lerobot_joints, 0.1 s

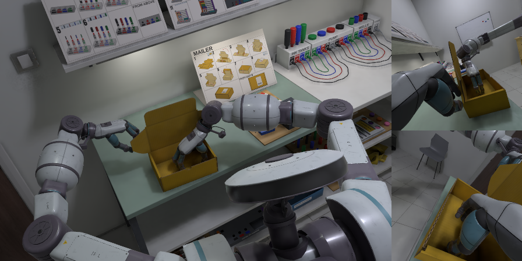R joints 123 28 -91 89 108 -56 -37, 761 78 823, 0 0 -100, -1 100 0, 72, tips 22 12 153, 30 103 155, 6 104 154. L joints 118 54 -75 70 142 -76 -63, 828 292 955, -9 -44 -89, -24 88 -41, 11, tips 21 -39 153, 29 -70 154, 6 -71 154. Torso joints 281. Base. Camera -269 260 1879, 75 -16 -64, -29 -95 -11
{"right_j1.pos": 123.1, "right_j2.pos": 28.1, "right_j3.pos": -91.0, "right_j4.pos": 88.8, "right_j5.pos": 108.5, "right_j6.pos": -56.1, "right_j7.pos": -36.5, "right_grip.pos": 60, "right_thumb_x.pos": 21.5, "right_thumb_y.pos": 11.8, "right_thumb_z.pos": 153.3, "right_index_x.pos": 29.7, "right_index_y.pos": 103.5, "right_index_z.pos": 154.7, "right_middle_x.pos": 5.8, "right_middle_y.pos": 104.2, "right_middle_z.pos": 154.3, "left_j1.pos": 118.1, "left_j2.pos": 53.8, "left_j3.pos": -74.7, "left_j4.pos": 70.0, "left_j5.pos": 141.8, "left_j6.pos": -75.7, "left_j7.pos": -62.6, "left_grip.pos": 9, "left_thumb_x.pos": 21.5, "left_thumb_y.pos": -38.8, "left_thumb_z.pos": 153.2, "left_index_x.pos": 29.4, "left_index_y.pos": -69.7, "left_index_z.pos": 154.4, "left_middle_x.pos": 5.8, "left_middle_y.pos": -71.0, "left_middle_z.pos": 154.4, "t1.pos": 280.7, "forward.pos": 0.0, "left.pos": 0.0, "turn_left.pos": 0.0}

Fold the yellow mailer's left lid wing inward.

{"right_j1.pos": 122.8, "right_j2.pos": 28.0, "right_j3.pos": -91.4, "right_j4.pos": 88.5, "right_j5.pos": 108.1, "right_j6.pos": -55.9, "right_j7.pos": -36.6, "right_grip.pos": 61, "right_thumb_x.pos": 21.3, "right_thumb_y.pos": 12.2, "right_thumb_z.pos": 153.2, "right_index_x.pos": 29.7, "right_index_y.pos": 105.5, "right_index_z.pos": 153.7, "right_middle_x.pos": 5.1, "right_middle_y.pos": 104.4, "right_middle_z.pos": 154.4, "left_j1.pos": 117.5, "left_j2.pos": 61.2, "left_j3.pos": -75.7, "left_j4.pos": 84.5, "left_j5.pos": 139.2, "left_j6.pos": -62.4, "left_j7.pos": -59.1, "left_grip.pos": 2, "left_thumb_x.pos": 21.5, "left_thumb_y.pos": -43.8, "left_thumb_z.pos": 153.2, "left_index_x.pos": 29.9, "left_index_y.pos": -65.2, "left_index_z.pos": 154.4, "left_middle_x.pos": 5.8, "left_middle_y.pos": -66.0, "left_middle_z.pos": 154.4, "t1.pos": 280.2, "forward.pos": 0.0, "left.pos": 0.1, "turn_left.pos": 0.0}
